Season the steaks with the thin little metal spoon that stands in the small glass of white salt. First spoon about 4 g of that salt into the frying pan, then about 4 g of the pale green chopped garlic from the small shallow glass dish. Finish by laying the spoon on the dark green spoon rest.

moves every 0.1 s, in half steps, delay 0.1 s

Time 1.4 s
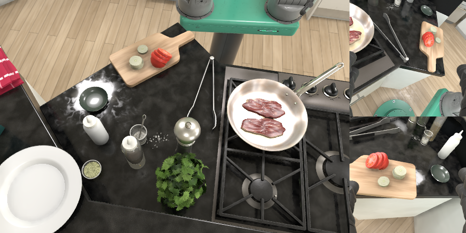C565 R450649439533554423423468445126t500425646i512574647m488574647e475586525 L588631414428561467440468573126t500575645i512426647m488426647e672581491

hold
R500500498500502500500t500506500i500494500m500494500
R501500494502504498500t500512500i500489500m500489500
R505500485502508496500t500511500i500489500m500489500
R510502475503514494500t500509499i500490499m500490499
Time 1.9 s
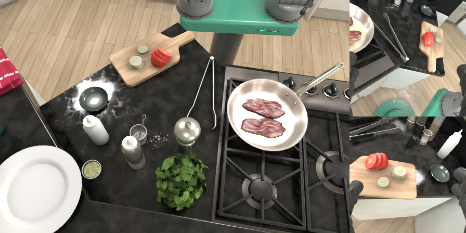C565 R450649437530554422420470448109t500436646i512562647m488562647e476585525 L588631414428561467440468573126t500575645i512426647m488426647e672581491

R515504464505518491500t500507500i500489500m500489500
R518504454507524487500t500506500i500489500m500489500
R521502444509530485500t500506500i500488500m500488500
R522502436510536483500t500506500i500489500m500489500
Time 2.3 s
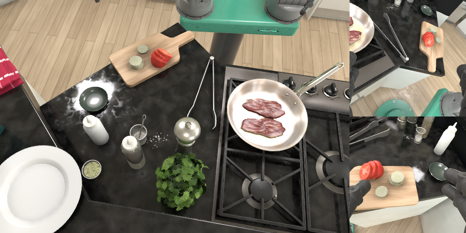C565 R453649428522556420410480461091t500443646i512551647m488551647e483583519 L588631414428561467439468573126t500575645i512426647m488426647e672581491

R527504429510540481500t500507500i500489500m500489500
R527506423510544479500t500508500i500488500m500488500
R526502421510544481500t500509500i500489500m500489500
R529504423512544479500t500509500i500495500m500495500
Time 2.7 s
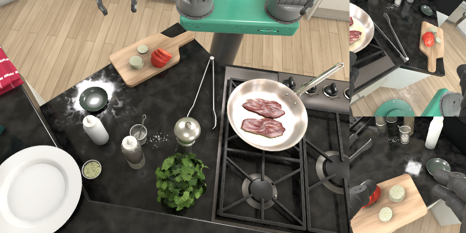C565 R458650412507560420401496489068t500452646i512538647m488538647e494578505 L588631414428561467439468573126t500575645i512426647m488426647e672581491

R531504423512544479500t500509500i500495500m500495500
R528504421510544479500t500509500
R526502419510544481500t500500499i500498500m500498500e586490391
R528502419510544481500t500504499i500495499m500495499
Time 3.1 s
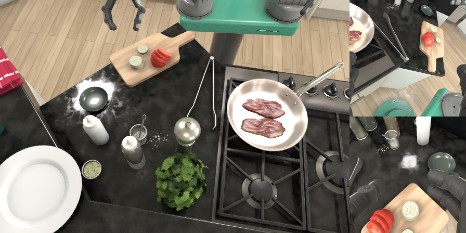C565 R464652393490568428404513525056t500460645i512533647m488533647e510575484 L588631414428561467439468573126t500575645i512426647m488426647e672581491

R528500419510542481500t500503500i500499500m500499500
R528502419510542479500t500504500i500498500m500498500
R528502419510544479500t500509499i500495499m500495499
R526502419510544479500t500501500i500500499m500500499
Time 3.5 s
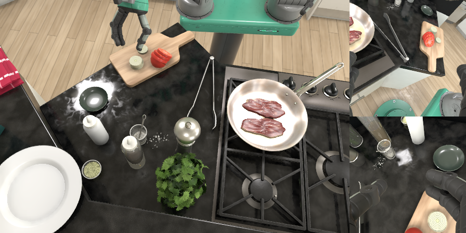C565 R469652378481575437417522552048t500465645i512531646m488531646e531579458 L588631414428561467439468573126t500575645i512426647m488426647e672581491

R528506419510542477500t500501500i500502500m500502500
R526506419510542477500i500504501m500504501
R524504421508540479500
R523504425508540479500
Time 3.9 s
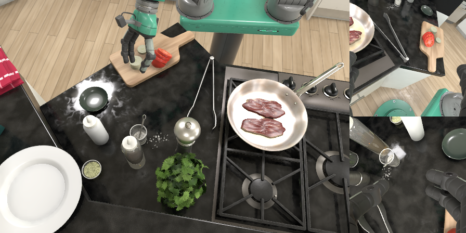C565 R475654361475584451441527576049t500466645i512532647m488532647e539590438 L588631414428561467439468573126t500575645i512426647m488426647e672581491

R519502432508536479500e468514443
R514500438506532483500e457504454
R511498451505526485500e456504464
R508498461503522488500
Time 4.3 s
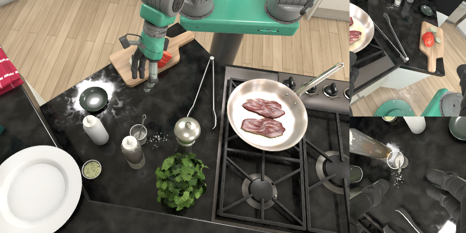C565 R480656347475590464467527591049t500466645i512533647m488533647e533594427 L588631414428561467439468573126t500575645i512426647m488426647e672581491

R501496474501516492500
R498492484499508494500
R499496492500504496500
hold
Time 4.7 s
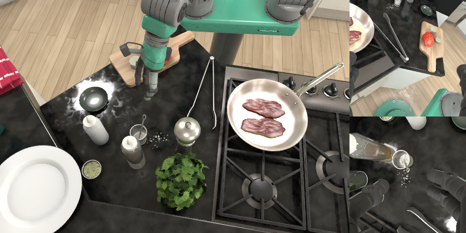C565 R480655344476591466474527593049t500466645i512533647m488533647e527594424 L588631414428561467440468573126t500575645i512426647m488426647e672581491

hold
hold
Ri500499500m500499500
R498510498500498500500t500506501i500494500m500494500
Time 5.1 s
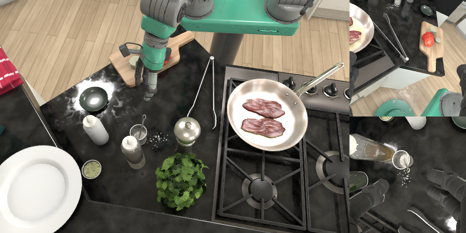C565 R480655344476591466474527593049t500466645i512533647m488533647e527594424 L588631414428561467440468573126t500575645i512426647m488426647e672581491

R497526494500494500500t500511500i500488500m500488500
R495542492500492500500t500512500i500488500m500488500
R493550491500490500500t500503499i500497499m500497499
R493554487500490500500t500508498i500494498m500494498
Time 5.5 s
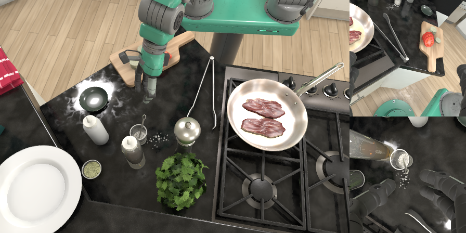C565 R479665342478591465468527591029t500476645i512522646m488522646e526598422 L588631414428560467440468573126t500575645i512426647m488426647e672581491

R495554488500490500500t500501500i500499500m500499500
R495546492500492500500t500506499i500495499m500495499
R497532494498494500500t500509497i500492498m500492498
R498516496498496500500t500500501i500500501m500500501
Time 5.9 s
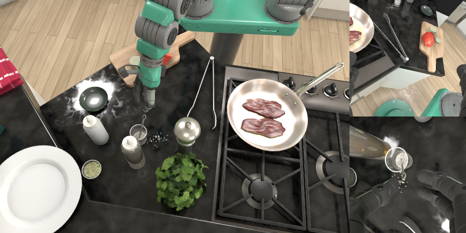C565 R478673340480591464464528589018t500483644i512518645m488518645e525602419 L588631414428561467440468573126t500575645i512426647m488426647e672581491

Rt500504500i500497500m500497500
R500502500t500495503i500503502m500503502
Rt500497501
hold
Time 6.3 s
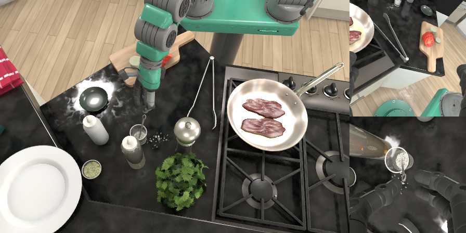C565 R478674340481591463463528589021t500481645i512518647m488518647e525602419 L588631414428561467440468573126t500575645i512426647m488426647e672581491

hold
R500504498i500501500m500501500
R500506496
R497512494
R497518490502500500500
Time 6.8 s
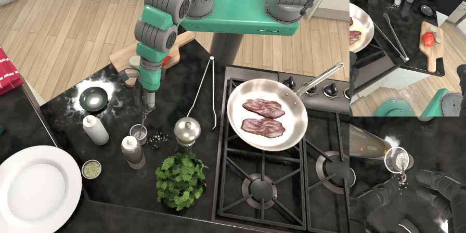C565 R478674340481591463463528589022t500480645i512519647m488519647e524603419 L588631414428561467440468573126t500575645i512426647m488426647e672581491

R497520488e485502489
R497518488e487500489
R497518488e491502491
R495516488e491504491
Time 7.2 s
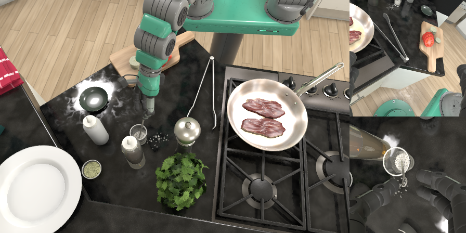C565 R477679337481592465463527589022t500480645i512519647m488519647e521604416 L588631414428560467440468573126t500575645i512426647m488426647e672581491

R497514490
R497510494
hold
R500502500
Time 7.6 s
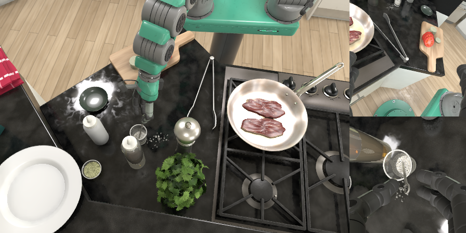C565 R477681336481591464463527589022t500480645i512519647m488519647e520605415 L588631414428561467440468573126t500575645i512426647m488426647e672581491

hold
hold
Rt500505500i500494500m500494500
hold
Rt500505500
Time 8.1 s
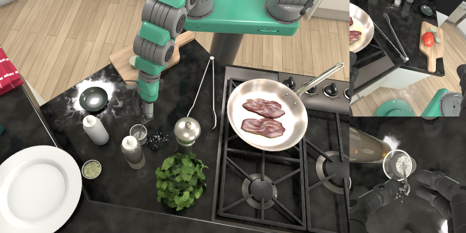C565 R477681336481591464463527589015t500483645i512516647m488516647e520605415 L588631414428561467440468573126t500575645i512426647m488426647e672581491

Rt500505500i500494500m500494500
Rt500505500i500494500m500494500
Rt500505500i500494500m500494500
Rt500505500i500494500m500494500
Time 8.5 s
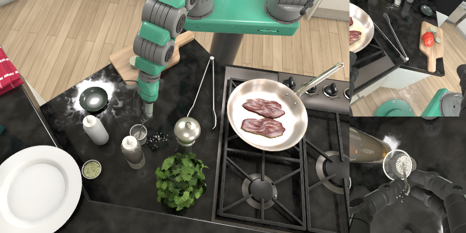C565 R477681336481591464463527589003t500489645i512509647m488509647e520605415 L588631414428561467440468573126t500575645i512426647m488426647e672581491

Rt500505500i500495500m500495500
Rt500501500i500498499m500498499
Rt500506497i500495497m500495497
Rt500510494i500492495m500491495
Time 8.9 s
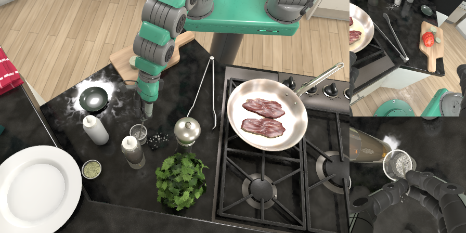C565 R477681336481591464463527589000t500493645i512504645m488505646e520605415 L588631414428561467440468573126t500575645i512426647m488426647e672581491

Rt500514492i500490495m500488494
Rt500512494m500489495
hold
hold
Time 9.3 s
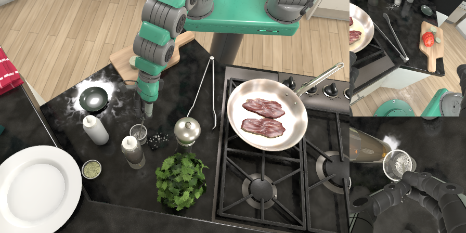C565 R477681336481591464463527589000t500495644i512501644m488504646e520605415 L588631414428561467440468573126t500575645i512426647m488426647e672581491

hold
hold
Rt500510495
hold
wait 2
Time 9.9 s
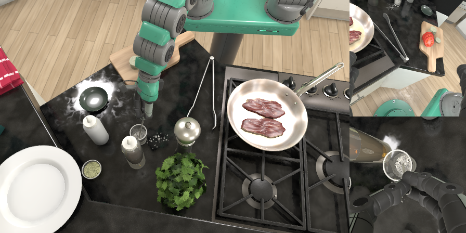C565 R477681336481591464463527589000t500495644i512501644m488504646e520605415 L588631414428561467440468573126t500575645i512426647m488426647e672581491

hold
hold
hold
hold
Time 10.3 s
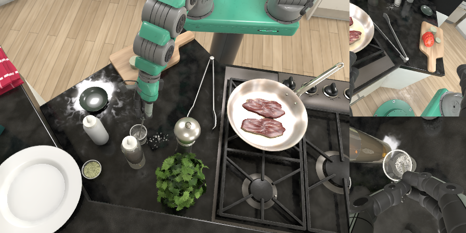C565 R477681336481591464463527589000t500495644i512501644m488504646e520605415 L588631414428561467440468573126t500575645i512426647m488426647e672581491

hold
hold
hold
hold
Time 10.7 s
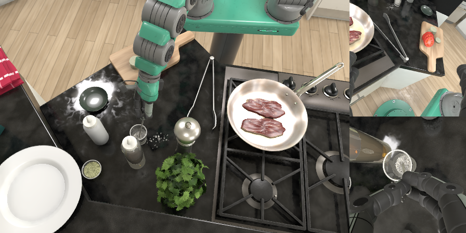C565 R477681336481591464463527589000t500495644i512501644m488504646e520605415 L588631414428561467440468573126t500575645i512426647m488426647e672581491

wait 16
Rm500489494
hold
hold
hold
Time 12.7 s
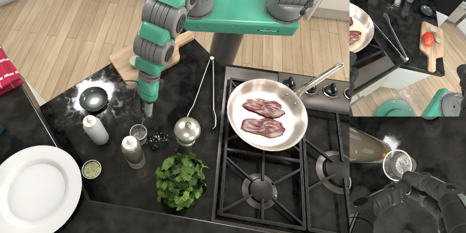C565 R477681336481591464463527589000t500495644i512501644m488504645e520605415 L588631414428561467440468573126t500575645i512426647m488426647e672581491

hold
hold
hold
hold
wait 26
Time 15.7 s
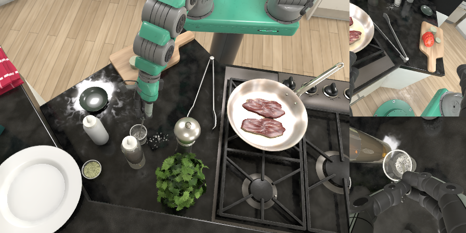C565 R477681336481591464463527589000t500495644i512501644m488504645e520605415 L588631414428561467440468573126t500575645i512426647m488426647e672581491

hold
hold
hold
hold
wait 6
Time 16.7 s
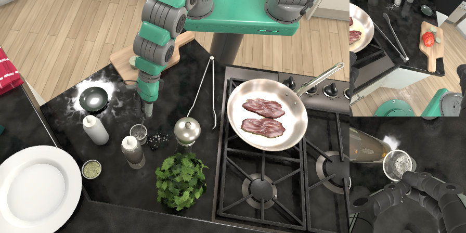C565 R477681336481591464463527589000t500495644i512501644m488504645e520605415 L588631414428561467440468573126t500575645i512426647m488426647e672581491

Rt500509496m500488495
hold
hold
hold
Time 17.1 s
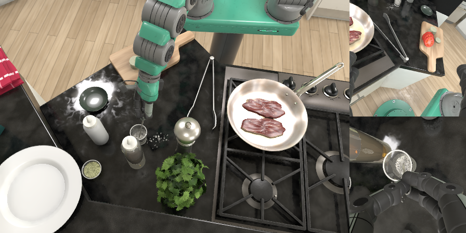C565 R477681336481591464463527589000t500494644i512501644m488504646e520605415 L588631414428561467440468573126t500575645i512426647m488426647e672581491

hold
hold
R496488498504486500500
R494478497510470501500
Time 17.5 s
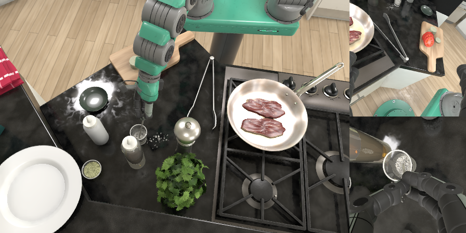C565 R476680336483592465457525587000t500494644i512501644m488503646e519604415 L588631415428561467440468573126t500575645i512426647m488426647e672581491

R487472495512460501500
R485472495514454499500
R480482496516452496500
R480486496516450496500
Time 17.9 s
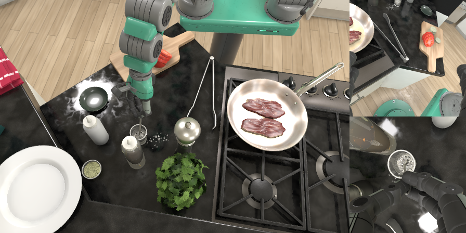C565 R473675335494596471430517570000t500494644i512501644m488503646e503602413 L588631414428560467440468573126t500575645i512426647m488426647e672581491

R481488494516450498500
R483490492514452499500e415522474
R485494493512462499500e441518474
R493502495508474499500e462520478
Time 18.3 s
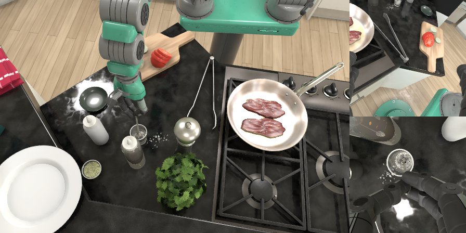C565 R470673334502598480413512548000t500494644i512501644m488503646e486606409 L588631414428560467440468573126t500575645i512426647m488426647e672582491

R500510496504486500500
R500522498
R502520498498498500500
R502520498494500501500
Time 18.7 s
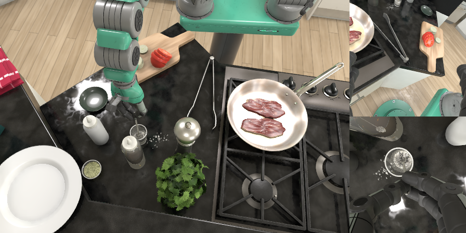C565 R470677333503598481410511542000t500494644i512501644m488503646e484609407 L588631414428561467439468573126t500575645i512426647m488426647e672581491

R504516500492500497500
R500510502486500497500
R497508508482500496500
R495506513478500496500
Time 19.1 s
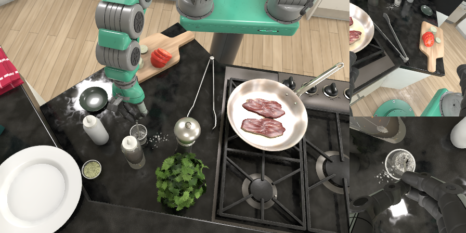C565 R470680334506595470410519540000t500494644i512501644m488503646e490605411 L588631414428561467440468573126t500575645i512426647m488426647e672581491

R496500518476500496500
R496494522473502495500
R497490528471500495500e538480540
R493492531469500495500e530486543
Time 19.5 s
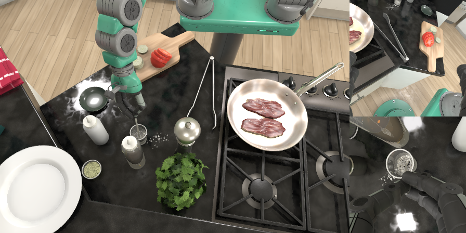C565 R470679338510588454412529536000t500494644i512501644m488503646e499599419 L588631414428561467440468573126t500575645i512426647m488426647e672581491

R489492529465502495500e510482545
R495500527465500493500 L500500500
R495504527463500494500
R495508529463500492500
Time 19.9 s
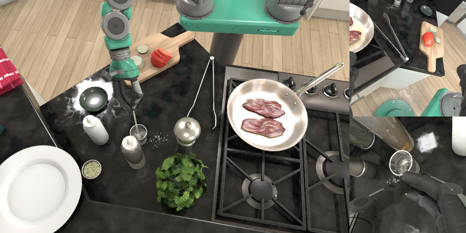C565 R468678344514569429414544526000t500494644i512501644m488503646e497595430 L588631414427560467440467573126t500575645i512426647m488426647e672581491

R495510529463500492500
R495506527463500494500e418514568
R498496524463498494500
R500484520471498495500
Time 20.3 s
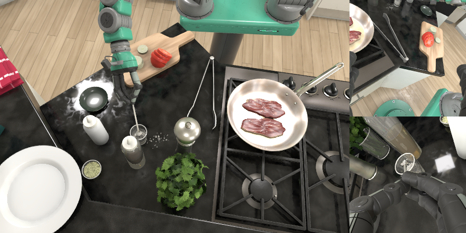C565 R467678349517549414417554514000t500494644i512501644m488503646e479598445 L588631414427560467440467573126t500575645i512426647m488426647e672582491

R508480519484496498500
R524476520492490501500
R547478524498482500500
R567478530498476498500
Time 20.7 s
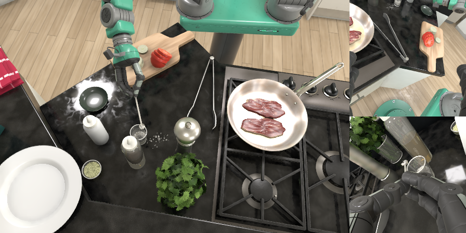C565 R473673353523541412417555504000t500494644i512501644m488503646e478597451 L588631414428561467440468573126t500575645i512426647m488426647e672581491

R582482532498472498500e535484507
R592484533498470498500e542484498
R595488531500468500500
R599488527500466500500
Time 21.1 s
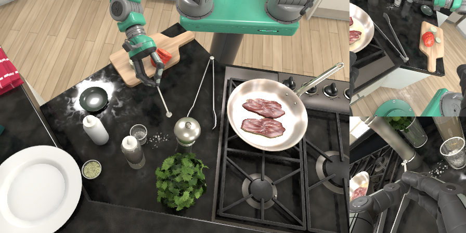C565 R495669361543540419418555484000t500494644i512501644m488503646e487594452 L588631414428561467439468573126t500575645i512426647m488426647e672581491

R594492521500466500500
R590496515500468498500
R587500508502470500500e535502468
R593504503502468502500e544502460
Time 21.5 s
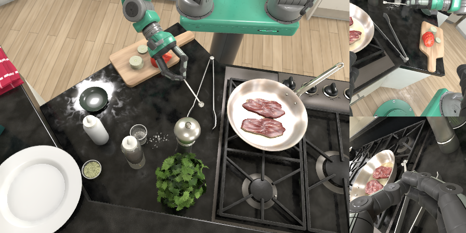C565 R512668364558540429423556469000t500494644i512501644m488503646e494592449 L588631414428561467439468573126t500575645i512426647m488426647e672581491

R597510501502466504500e548506455
R598514498504466504500e548508453
R600514494504468504500e550510453
R594516493504472504500e550510455
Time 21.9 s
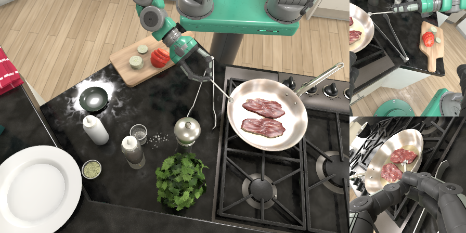C565 R536671364573545448432554451000t500494644i512501644m488503646e505594439 L588631414428561467439468573126t500575645i512426647m488426647e672581491

R584514494504474504500e546510459
R566510494502478504500
R546508496500486502500
R526504497500494502500
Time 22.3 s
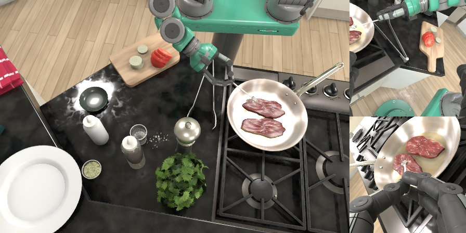C565 R548673363578547459437554444000t500494644i512501644m488503646e513595432 L588631414428561467439468573126t500575645i512426647m488426647e672581491

R508502499500498500500
hold
hold
hold
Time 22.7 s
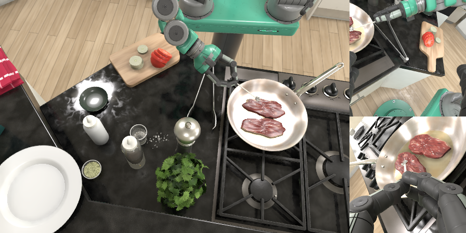C565 R549674363578547459438554443000t500494644i512501644m488503646e514596432 L588631414428561467440468573126t500575645i512426647m488426647e672581491

hold
hold
hold
hold
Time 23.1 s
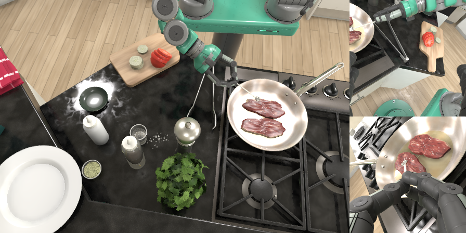C565 R549674363578547459438554443000t500494644i512501644m488503646e514596432 L588631414428561467440468573126t500575645i512426647m488426647e672581491

hold
R502498502483494508500
R504496502464486518500
R504496504446478527500e508496515
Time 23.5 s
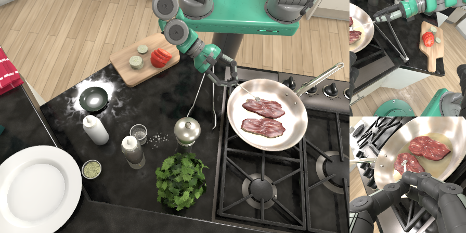C565 R550673363577546456438537431000t500494644i512501644m488503646e514595433 L588631414428561467440468573126t500575645i512426647m488426647e672581491

R504496504433470535500e508498515
R502498504425464539500e505500512
R501498506424460544500e505500508
R499498506422456550500e509498505
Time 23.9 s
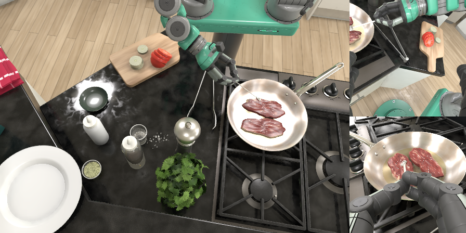C565 R550672364576544452459476412000t500494644i512501644m488503646e515595436 L588631414428561467440468573126t500575645i512426647m488426647e672581491

R498498504421452552500e510498503
R496498504421450552500e508502497
R494500505420448550500e503504494
R494502503424450546500e501506490
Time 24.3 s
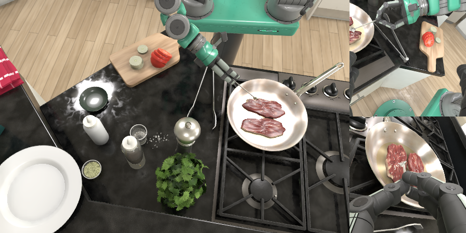C565 R549672365576545454502427432000t500494644i512501644m488503646e517595436 L588631414428561467440468573126t500575645i512426647m488426647e672581491

R494504501432454541500e499508488
R494502501445462532500e499506490
R496500500456470524500
R498500500468478519500
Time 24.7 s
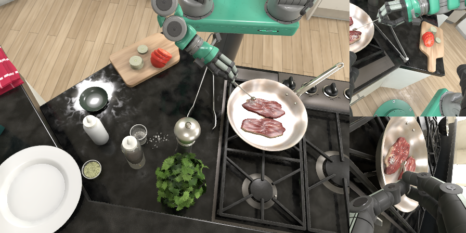C565 R548673365578545456537411473000t500494644i512501644m488503646e517596434 L588631414428561467440468573126t500575645i512426647m488426647e672581491

R498500498479484514500
R496496498498498504500
R496488498518512494500
R494478497539526486500
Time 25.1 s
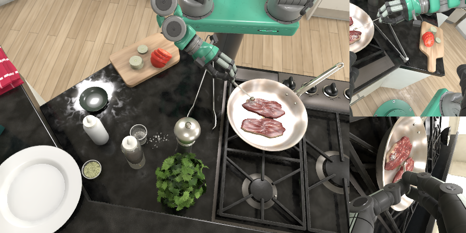C565 R547671365577548457539412472000t500494644i512501644m488503646e517595434 L588631414428561467440468573126t500575645i512426647m488426647e672581491

R491470495554538479500
R487468491562546476500e524478518
R483468492564550476500e526480516
R477470492564554476500e524478518
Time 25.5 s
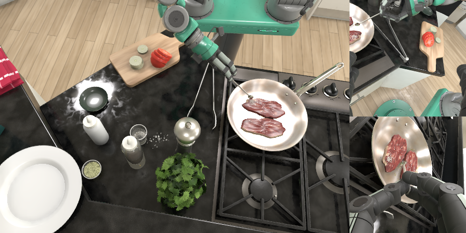C565 R545665363571554456512428432000t500494644i512501644m488503646e522590438 L588631414428561467440468573126t500575645i512426647m488426647e672581491

R469470493562558478500e524480520
R455474496560566478500e527480526
R446474499558574478500e531480529
R436474502554582477500e535484529
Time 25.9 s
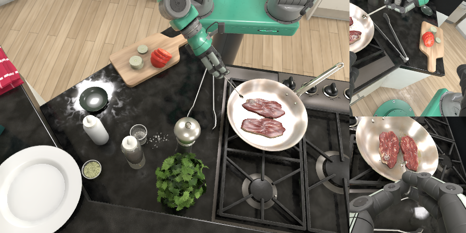C565 R534659362556566450457471414000t500494644i512501644m488503646e527586443 L588631414428561467440468573126t500575645i512426647m488426647e672581491

R432476501552586477500
R427478495548584477500
R425480491542580480500
R422486487534574483500e513504487
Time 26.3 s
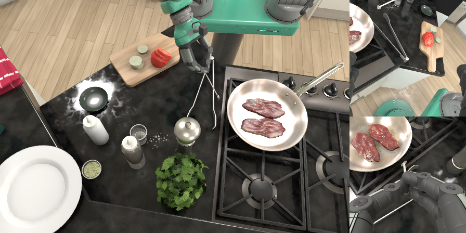C565 R519655361538575446417502445000t500494644i512501644m488503646e532584445 L588631414428561467440468573126t500575645i512426647m488426647e672581491

R422494482529566485500e502510476
R419500472525560488500
R410506465523560490500
R408508459521558490500
